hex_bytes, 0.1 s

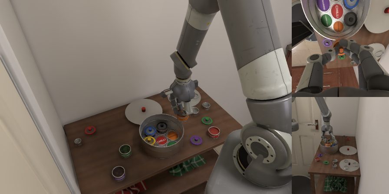R 138 706 740, 6 99 8, -32 -5 95, 10, tips 0 -15 174, 30 5 174, 0 19 179, -30 95 176. Base. Camera 870, -3 64 76, 100 4 0

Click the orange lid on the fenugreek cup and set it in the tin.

8AB7E37F97FC7F17F9FFF800800800800800800800800800800800800800800800
